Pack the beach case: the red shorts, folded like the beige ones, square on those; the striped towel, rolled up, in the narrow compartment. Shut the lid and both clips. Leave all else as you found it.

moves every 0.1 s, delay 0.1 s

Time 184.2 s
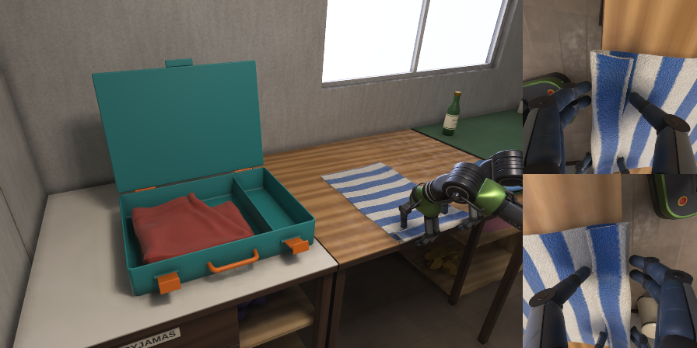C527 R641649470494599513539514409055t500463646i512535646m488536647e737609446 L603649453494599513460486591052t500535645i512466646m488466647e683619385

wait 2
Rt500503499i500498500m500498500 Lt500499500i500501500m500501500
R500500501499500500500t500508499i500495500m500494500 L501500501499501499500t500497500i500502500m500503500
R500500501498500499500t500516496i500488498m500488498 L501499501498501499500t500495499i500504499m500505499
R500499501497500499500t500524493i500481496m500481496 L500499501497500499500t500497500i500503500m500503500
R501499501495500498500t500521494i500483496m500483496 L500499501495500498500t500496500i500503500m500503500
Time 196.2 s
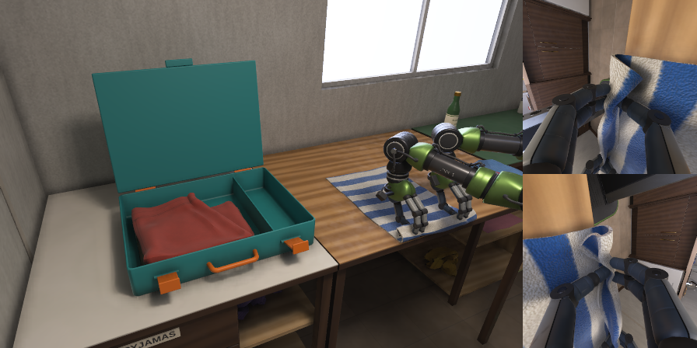C527 R642645468528572436529430434000t500492642i512508645m488508645e715586467 L603645451528572436472570566001t500510643i512492645m488492645e656598416

R498497507508500504500t500498500i500501500m500502500 L499497506508500504500t500499500i500498500m500499500
R498497508508500504500t500492503i500506502m500507502 L498497507508499504500t500505502i500493502m500493502
R498497507509500504500t500491503i500508502m500508502 L498497508509499504500t500507502i500492502m500492501
R499497507511500505500t500492502i500507501m500507501 L498498507511500505500t500508502i500493502m500493501
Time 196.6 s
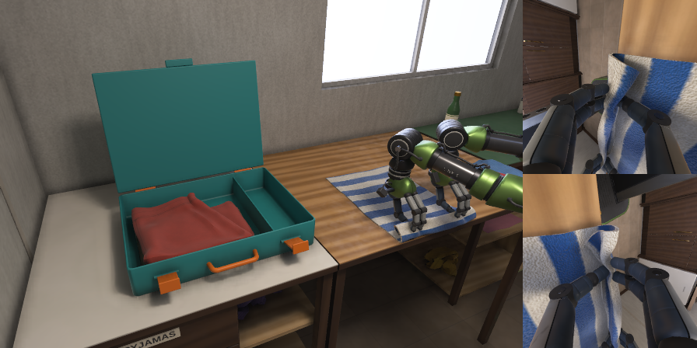C527 R641644471524579444532439428004t500489643i512510645m488510645e717589465 L602644454524579443469562573005t500511644i512489645m488490646e657600414

R499498506513500505500 L498498506514500506500t500505501
R500498505515500506500t500498500i500502500 L499498505515500506500t500502500i500498500
R500498504516500506500 L500498504515500506500
R500499503516500507500 L500498503515500506500
